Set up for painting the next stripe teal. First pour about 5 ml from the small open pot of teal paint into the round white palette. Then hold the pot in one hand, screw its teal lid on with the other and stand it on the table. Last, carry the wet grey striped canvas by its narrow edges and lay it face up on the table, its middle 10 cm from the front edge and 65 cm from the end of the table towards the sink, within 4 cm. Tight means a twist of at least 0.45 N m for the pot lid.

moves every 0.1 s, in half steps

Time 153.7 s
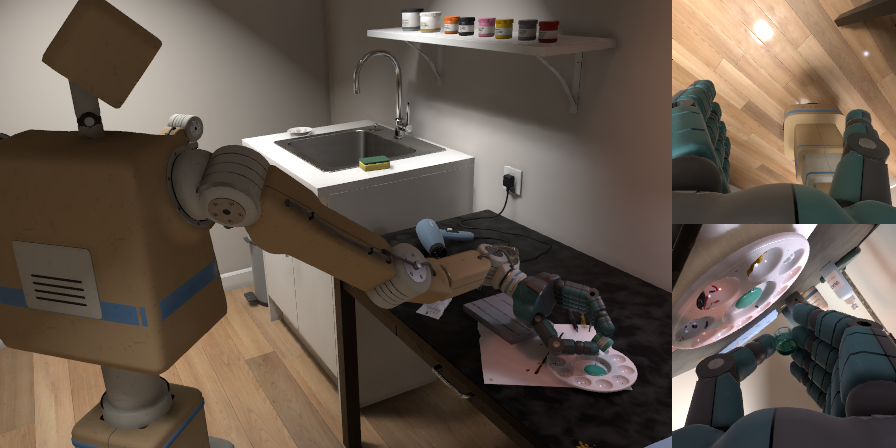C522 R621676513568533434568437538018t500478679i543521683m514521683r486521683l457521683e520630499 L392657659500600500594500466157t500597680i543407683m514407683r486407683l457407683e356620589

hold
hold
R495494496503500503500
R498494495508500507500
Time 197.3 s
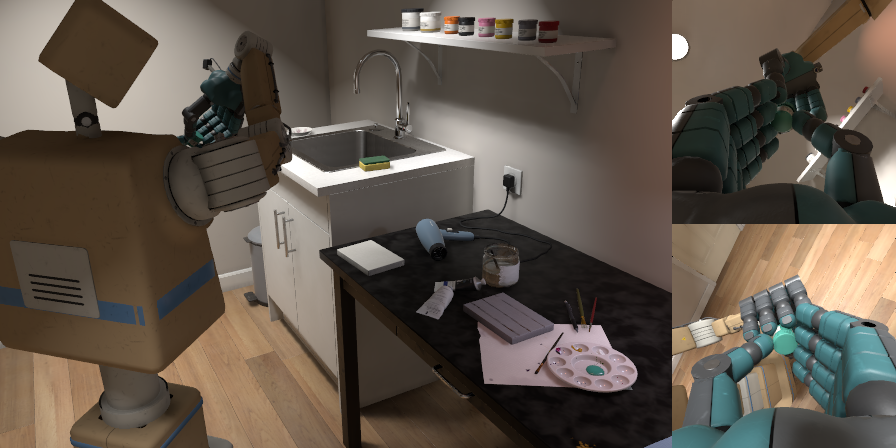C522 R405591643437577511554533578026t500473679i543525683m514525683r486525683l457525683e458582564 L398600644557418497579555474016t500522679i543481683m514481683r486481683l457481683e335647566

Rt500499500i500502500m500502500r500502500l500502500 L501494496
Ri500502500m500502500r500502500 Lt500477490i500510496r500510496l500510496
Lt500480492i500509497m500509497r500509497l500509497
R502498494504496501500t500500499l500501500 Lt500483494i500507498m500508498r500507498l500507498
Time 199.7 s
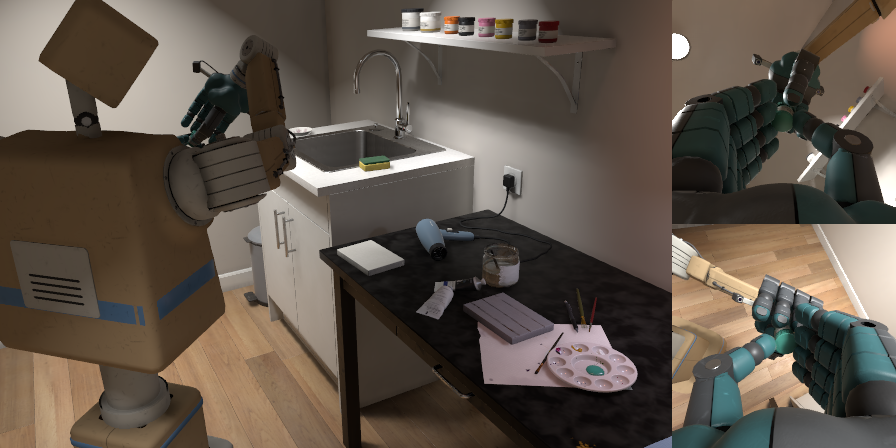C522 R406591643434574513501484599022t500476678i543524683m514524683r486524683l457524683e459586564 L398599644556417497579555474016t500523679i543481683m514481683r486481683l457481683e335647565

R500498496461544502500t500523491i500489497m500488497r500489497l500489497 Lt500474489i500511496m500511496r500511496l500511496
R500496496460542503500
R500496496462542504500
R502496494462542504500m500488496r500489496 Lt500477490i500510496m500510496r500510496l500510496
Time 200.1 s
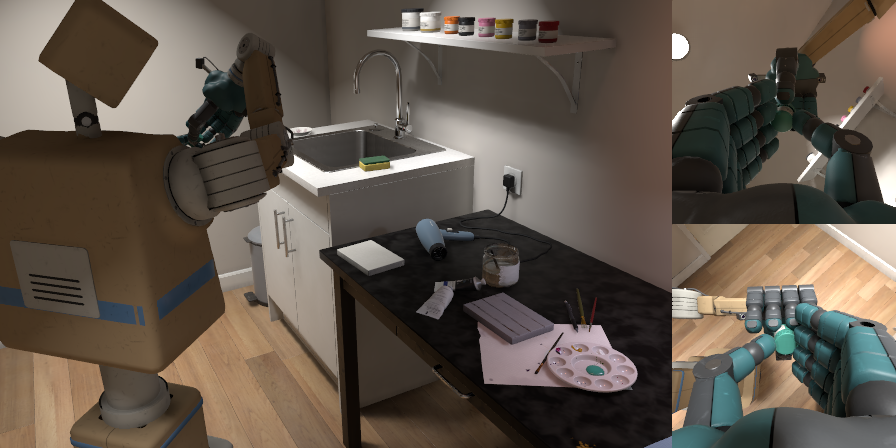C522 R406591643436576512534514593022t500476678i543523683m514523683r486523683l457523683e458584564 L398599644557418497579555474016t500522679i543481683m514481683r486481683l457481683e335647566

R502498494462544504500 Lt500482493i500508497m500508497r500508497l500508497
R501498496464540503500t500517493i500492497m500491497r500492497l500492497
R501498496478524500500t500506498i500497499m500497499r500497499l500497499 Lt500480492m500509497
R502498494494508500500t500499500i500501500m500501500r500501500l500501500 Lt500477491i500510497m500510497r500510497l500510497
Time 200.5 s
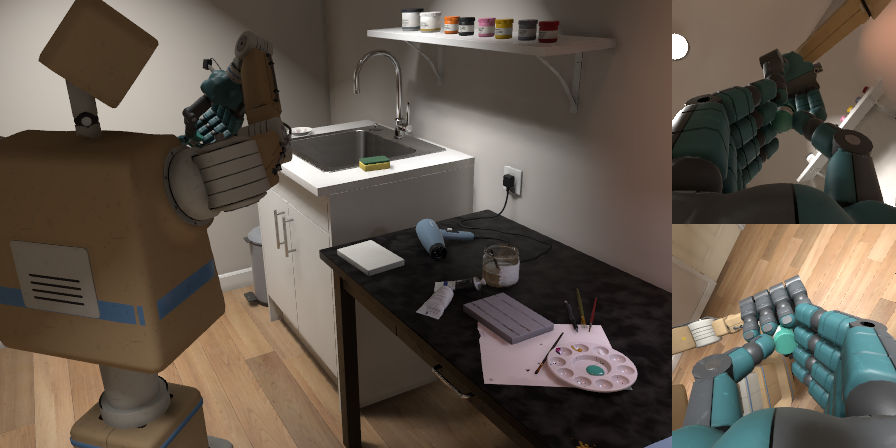C522 R405590643437577511554533578024t500475678i543524683m514524683r486524683l457524683e458582564 L398600644557418497579555474016t500523679i543481683m514481683r486481683l457481683e335647566

R502498494t500499500i500501500m500501500r500501500l500501500 Lt500475489i500511496m500511496r500511496l500511496
Rt500499500i500502500m500502500r500502500l500502500
Rt500499500i500502500m500502500r500502500l500502500
Ri500502500m500502500r500502500 Lm500512496
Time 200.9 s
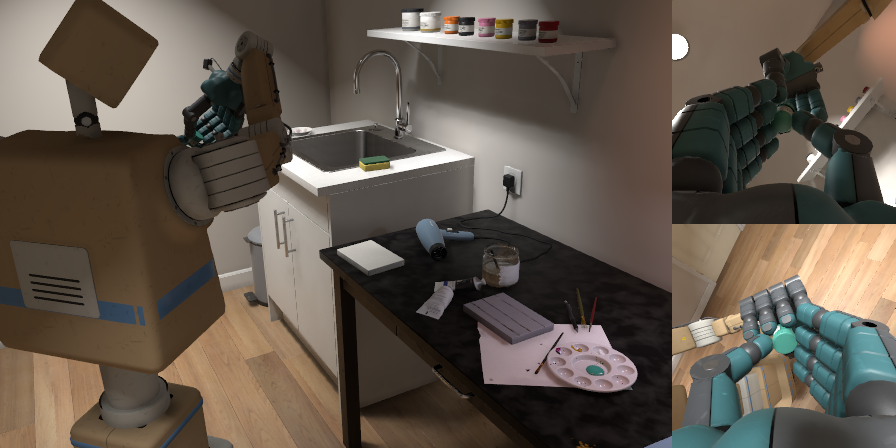C522 R406590643437577511554533578028t500472679i543526683m514526683r486526683l457526683e458582564 L398599644557418497579555474016t500522679i543481683m514481683r486481683l457481683e335647566

Ri500502500m500502500r500502500
R500498494502496501500r500501500
R502498494520478499500t500501499i500502500m500501500
R502498494540456497500
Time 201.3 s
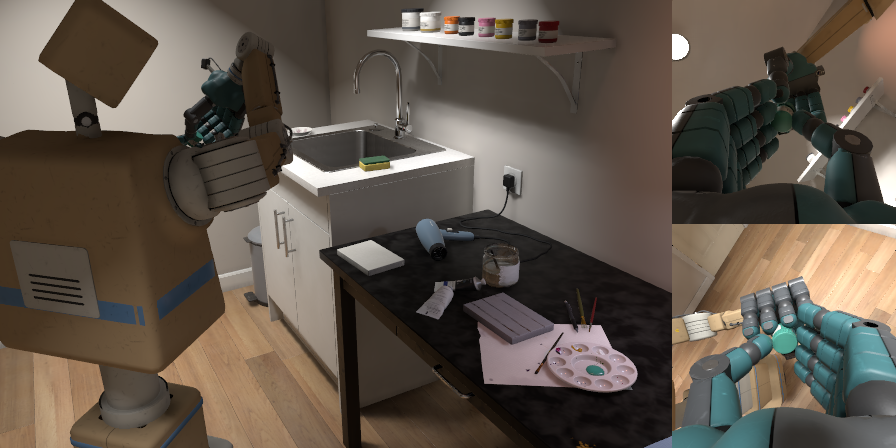C522 R406591643436576511544524587030t500472679i543527683m514527683r486527683l457527683e458583564 L398599644557418497579555474016t500522679i543481683m514481683r486481683l457481683e335647566

R502498494547448495500i500501500 Lt500480492i500509497m500510497r500509497l500509497
R502498494549446496500 Lt500484494i500507497m500508497r500508497l500507497
R503498493549446496500i500500499
R503498493547446495500i500500499
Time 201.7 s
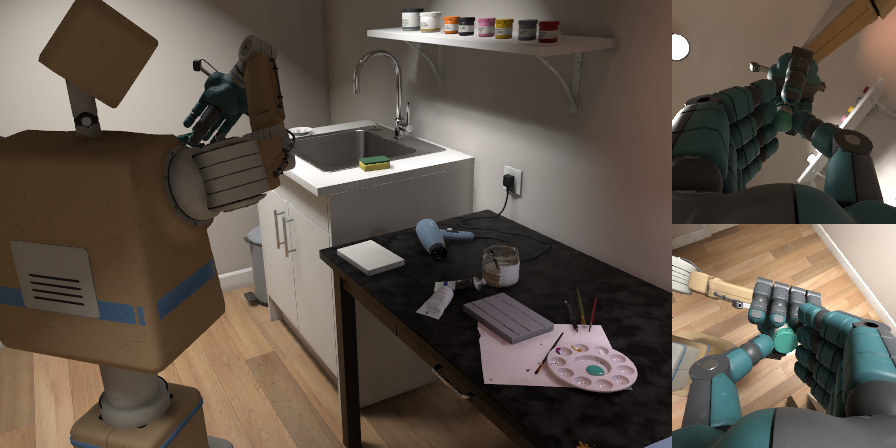C522 R406591643434574513504487599029t500472678i543527683m514527683r486527683l457527683e459586564 L398599644556418497579555474016t500522679i543480683m514480683r486480683l457480683e335647566

R502498494547446495500i500500499
R501498496545450496500i500499500
R500498494527468498500i500499500 Lt500482493i500508497m500509497l500508497
R500496494509488499500i500499500 Lt500479492i500510497m500510497r500510497l500509497
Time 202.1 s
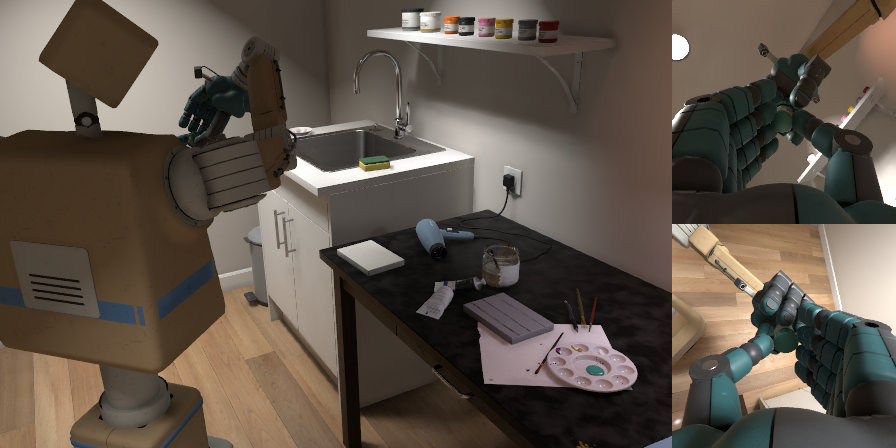C522 R406591643432573511475463589029t500472678i543527683m514527683r486527683l457527683e460586564 L398599644556418497579555474016t500522679i543480683m514480683r486480683l457481683e335647566

R500496494 Lt500483494i500508497m500508497r500508497l500508497
hold
hold
R500496494m500499500
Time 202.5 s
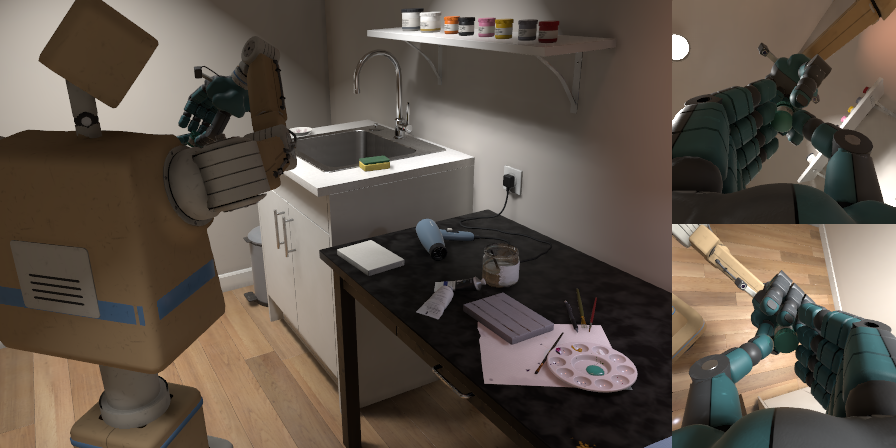C522 R406591643432573512475463589029t500472678i543527683m514527683r486527683l457527683e460586564 L398599644556418497579555474016t500522679i543480683m514480683r486480683l457481683e335647566

R499494493t500498502i500498500m500501500r500498500l500498500
Rt500500502i500496500r500496500l500496500
Ri500496500r500496500l500496500
Rt500502501i500496500r500496500l500496500
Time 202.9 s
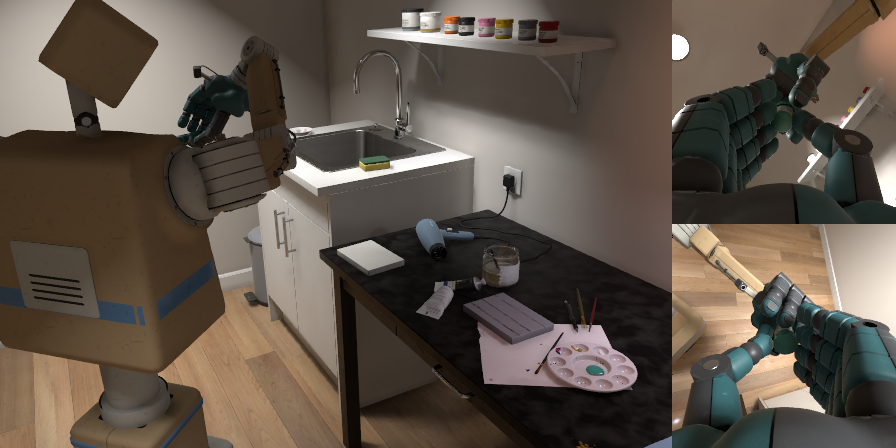C522 R406591643432573511475463589028t500472680i543525683m514525683r486525683l457525683e460586564 L398599644556418497579555474016t500522679i543480683m514480683r486480683l457481683e335647566

Rt500503501i500496500r500496500l500496500
Rt500504500i500495500r500495500l500495500
Rt500499500r500500501
Ri500495500l500495500
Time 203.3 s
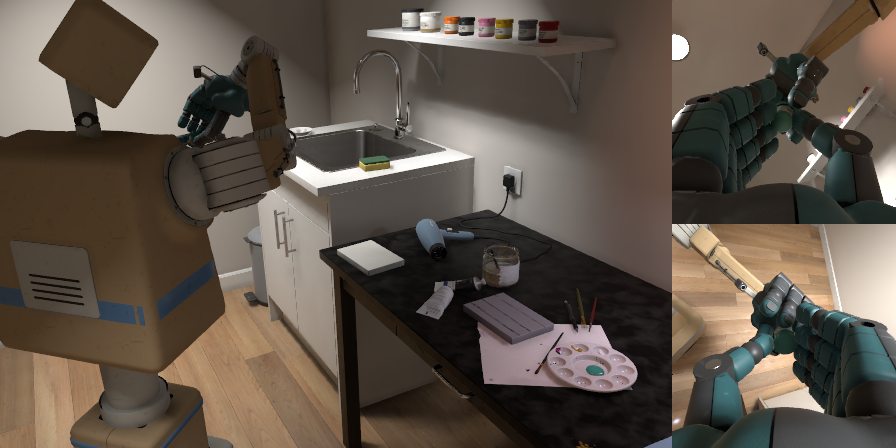C522 R406591643432573511475463589026t500473680i543525684m514525684r486525684l457525684e460585564 L398599644557418497579555474016t500522679i543480683m514480683r486480683l457481683e335647566

hold
Ri500494500l500494500
Rr500501500
hold
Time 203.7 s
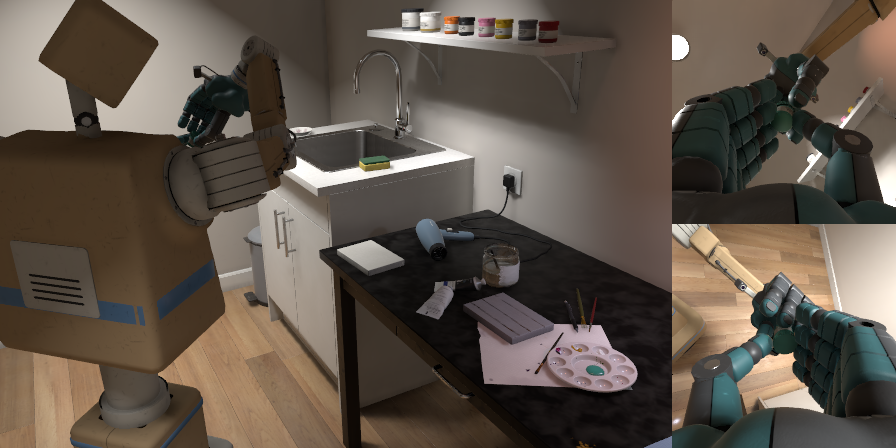C522 R406591643432573512475463589027t500472680i543524684m514524684r486524684l457524684e460585564 L398599643557418497579555474016t500522679i543481683m514480683r486480683l457481683e335647566

Lt500480493i500509497m500510497r500509497l500509497
Lt500478491i500510497m500511496r500510496l500510497
Lt500475489i500511496m500512496r500512496l500511496
hold
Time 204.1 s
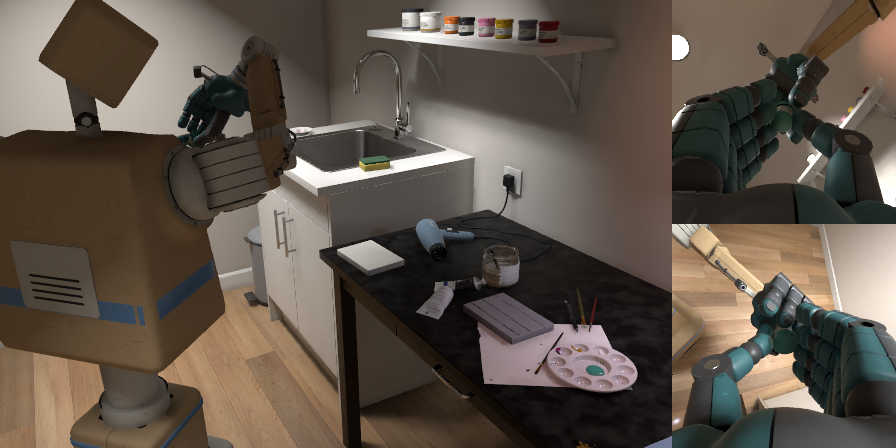C522 R406591643432573512475463589027t500472680i543524684m514524684r486524684l457524684e460585564 L398599643557418497579555474016t500522679i543481683m514481683r486481683l457481683e335647566

hold
Ri500498499m500498499r500498499l500498499
Rt500511497i500494498m500494498r500494498l500494498
Rt500521492i500490497m500490497r500490497l500490497
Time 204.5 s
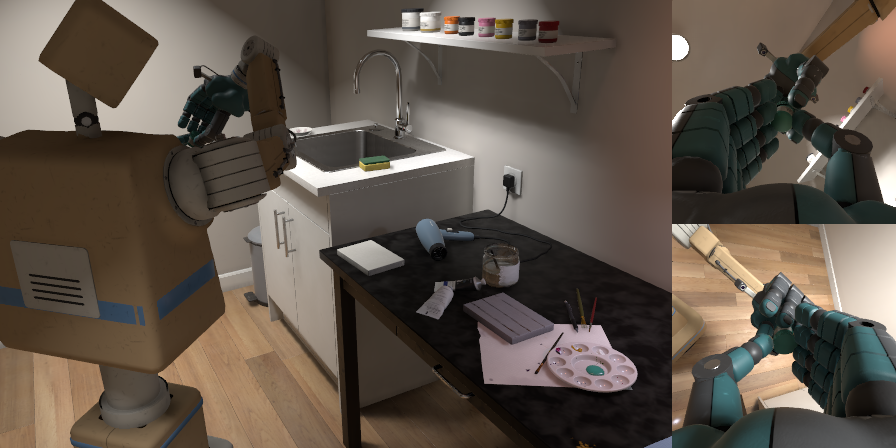C522 R406591643432573512475463589024t500474680i543523683m514523683r486523683l457523683e460585564 L398599643557418497579555474016t500522679i543481683m514481683r486481683l457481683e335647566

R502498494t500528488i500487496m500487496r500487496l500487496
Rt500525489
R502498494497504501500i500487496m500486496r500486496l500487496
R500498494484518502500
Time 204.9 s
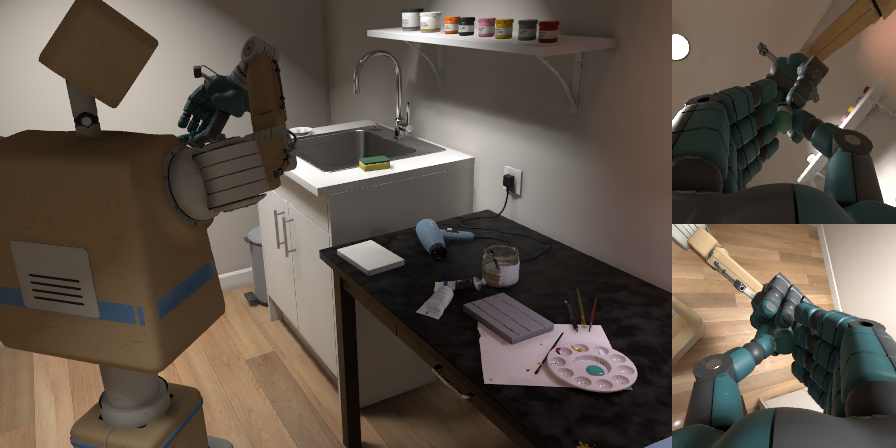C522 R406591643432572512478464591021t500476679i543522683m514522684r486522684l457522683e460586563 L398599644556417497579555474016t500522679i543481683m514481683r486481683l457481683e335647566

R500498494469534503500
R500498494462540502500m500487495r500487495
R502498494461542502500
R500498494461542502500
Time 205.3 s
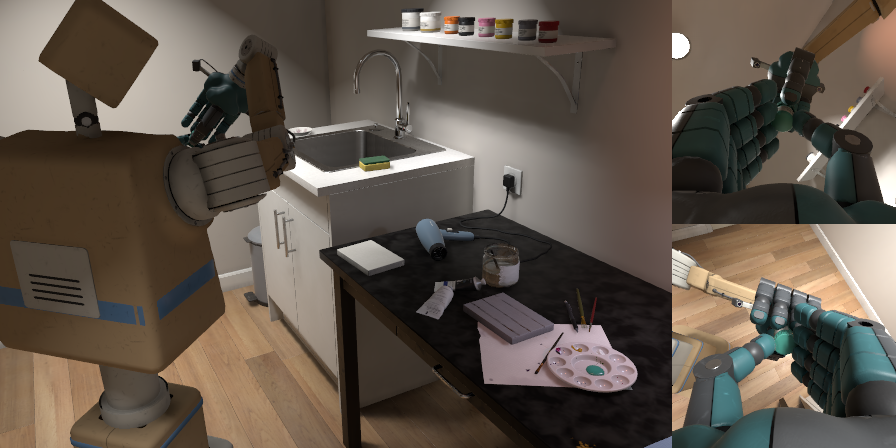C522 R406590643434574513508490599021t500475679i543522683m514522683r486522683l457522683e459586564 L398600644556417498579555474016t500523679i543481683m514481683r486481683l457481683e335647565

R500498494461542502500
R500496494460542503500
R500496494460542503500
R501496496462542502500 Lt500477490m500510496r500510496
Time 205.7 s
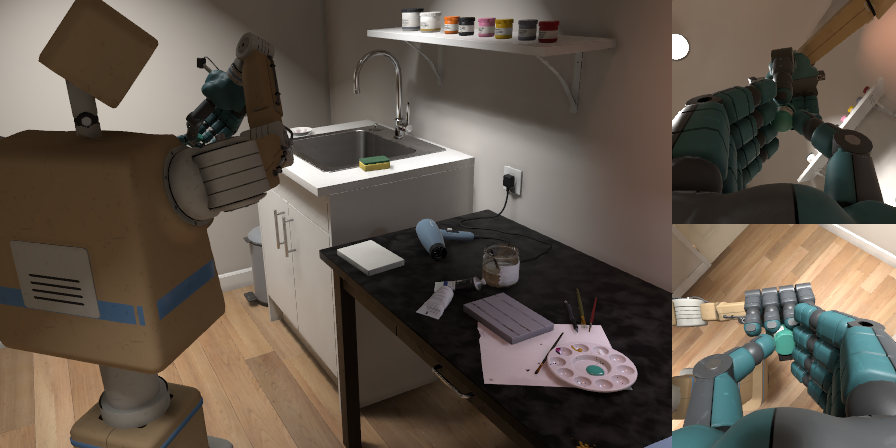C522 R405590643436576512540519590021t500475679i543522683m514522683r486522683l457522683e458584564 L398599644557418497579555474016t500522679i543481683m514481683r486481683l457481683e335647565

R500498496464538503500 Lt500482493i500508497m500508497r500508497l500508497
R500498494480522503500 Lt500483494i500507498r500507498l500507498
R502496494494508500500 Lt500480493i500508497m500509497r500509497l500508497
Lt500478491i500510496m500511496r500510496l500510496
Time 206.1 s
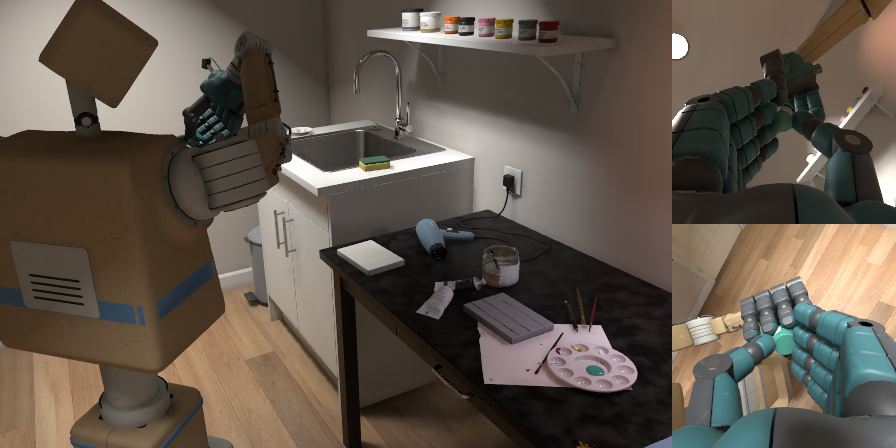C522 R405590643437577511552531580021t500475679i543522683m514522683r486522683l457522683e457582564 L398599644557418497579555474016t500522679i543481683m514480683r486481683l457481683e335647566

Lt500475490i500511496m500512496r500512496l500511496
Rt500519493i500491497m500490497r500490497l500491497 Lt500475489
R502498494499500502500t500506498i500497499m500497499r500497499l500497499
Rt500499500i500501500m500501500r500501500l500501500
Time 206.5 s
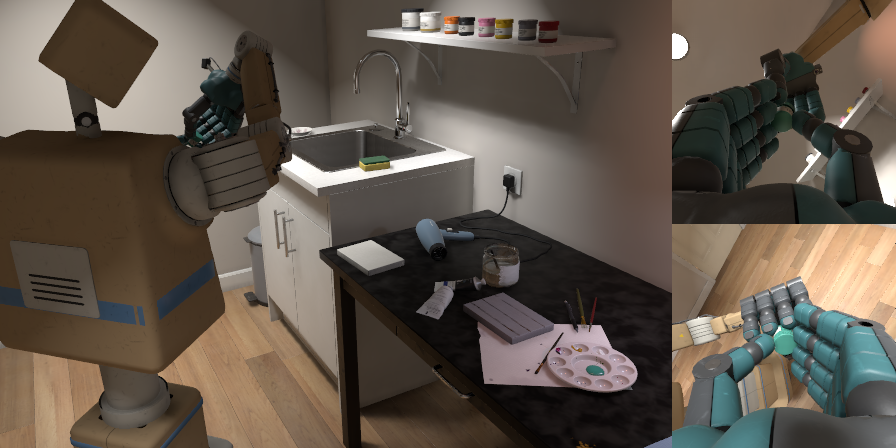C522 R405590643437577511551531580023t500474679i543523684m514523684r486523684l457523683e457582564 L398599644557418497579555474016t500522679i543481683m514481683r486481683l457481683e335647566

Rt500499500i500501500m500501500r500501500l500501500
Rt500499500i500502500m500502500r500502500l500502500
Rt500499500i500502500m500502500r500502500l500502500
Rt500498500i500503500m500503500r500503500l500503500
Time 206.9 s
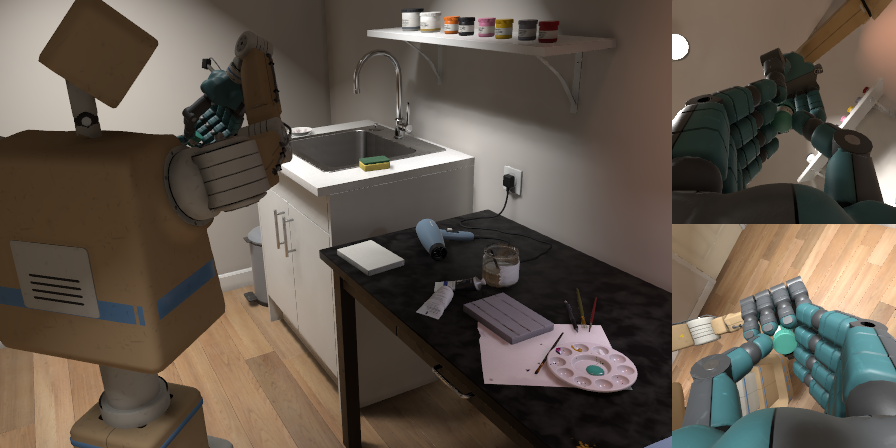C522 R405590643437577511551531580028t500472679i543525684m514525684r486525684l457525684e458582564 L398599644557418497579555474016t500522679i543481683m514481683r486481683l457481683e335647566

Lt500478491i500510496m500511496r500511496l500510496
Rr500502500 Lt500483494i500508497m500509497r500509497l500508497
R500496494r500501500 Lt500484494m500508497r500508497
R500496494504498500500
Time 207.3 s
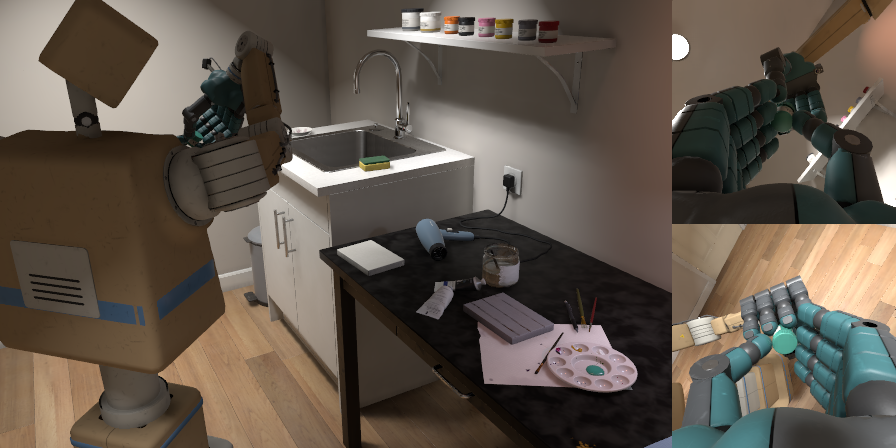C522 R405590643437577511551531580031t500471679i543527684m514527684r486527684l457527684e458582564 L398599644556418497579555474016t500522679i543481683m514481683r486481683l457481683e335647566

R500496494518482498500
R502498494531466497500i500501500m500501500r500501500l500501500
R503498493536458497500t500499501
R503498493538458498500t500498501i500501500m500501500r500501500l500501500
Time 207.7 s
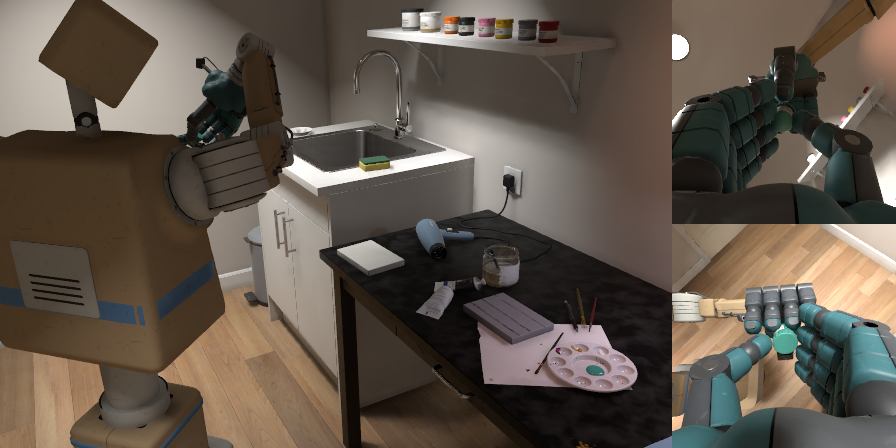C522 R406590642436576512529510595032t500470680i543528684m514528684r486528684l457528684e458584564 L398599644556418497579555474016t500522679i543481683m514481683r486481683l457481683e335647566

R502496494538458498500
R502498494538458498500
R502498494538458496500
R502498494534462496500t500502500i500496500m500496500r500496500l500496500
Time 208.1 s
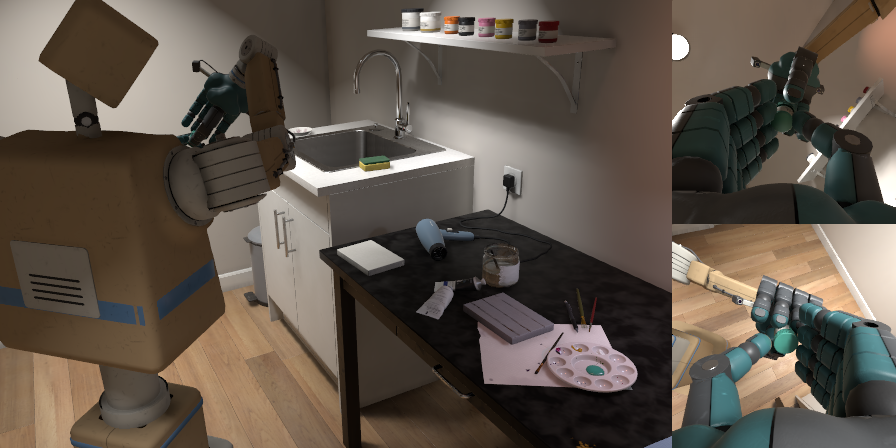C522 R406591642434574513497481598033t500469680i543528684m514528684r486528684l457528684e459586564 L398599644556418497579555474016t500522679i543481683m514481683r486481683l457481683e335647566

R502496494520476497500t500505500i500494500m500494500r500494500l500494500
hold
Rt500504500i500493499m500493499r500493499l500493499 Lt500481493i500509497m500510497r500509497l500509497
R499498493t500499500i500493499m500493499r500493499l500493499 Lt500478491i500510496m500511496r500510496l500510496
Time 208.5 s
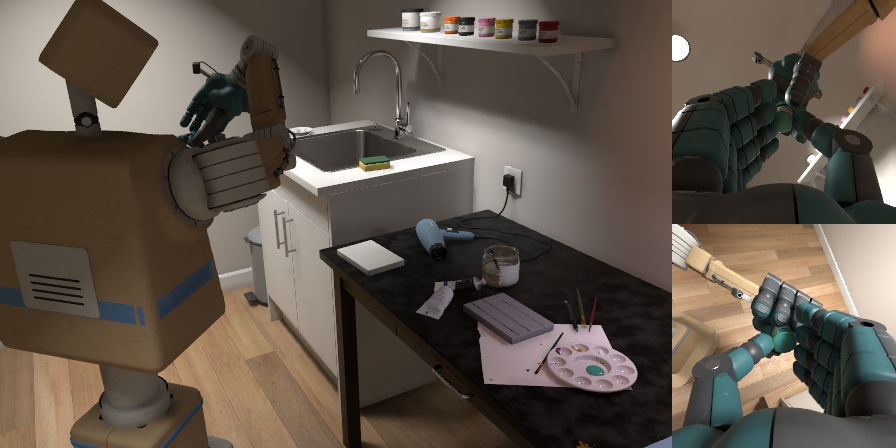C522 R406591643433573513491475596027t500472680i543524684m514525684r486524684l457524684e459586564 L398599643556418497579555474016t500522679i543481683m514481683r486481683l457481683e335647566

Ri500493499m500493499r500493499l500493499 Lt500475490i500511496m500512496r500511496l500511496
Ri500493499m500498499r500493499l500493499
Ri500492499r500492499l500492499
Lr500511496
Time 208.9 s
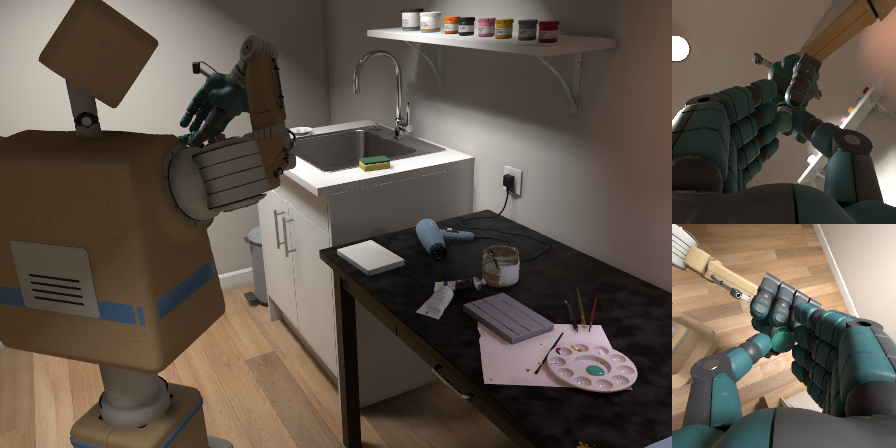C522 R406590643433573513491475596027t500469681i543522685m514522685r486522685l457522685e459585564 L398600643556418496579555475016t500522679i543481683m514481683r486481683l457481683e335647565

Ri500492499r500492499l500492499
Ri500492499r500492499l500492499
Ri500491499r500491499l500491499
hold
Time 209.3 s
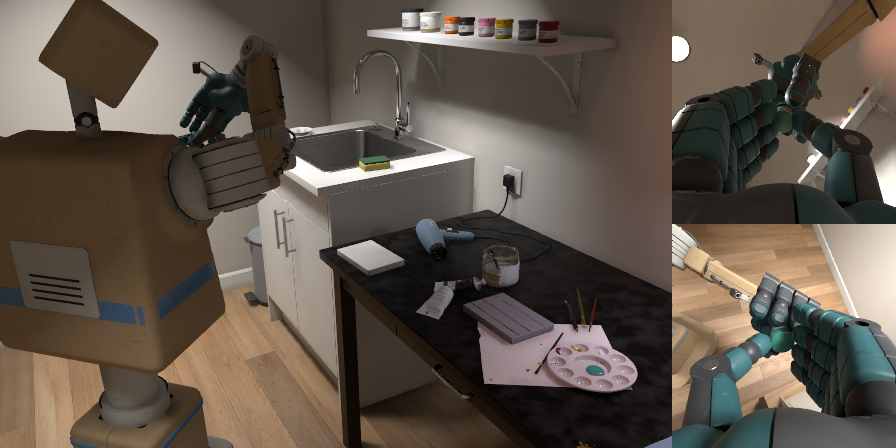C522 R406590643433573513491475596027t500469681i543521685m514522685r486521685l457521685e459586564 L398600643556418496579555475016t500522679i543481683m514481683r486481683l457481683e335647565

Ri500491498r500491498l500491498
Rt500501500i500490498r500490498l500490498
hold
hold
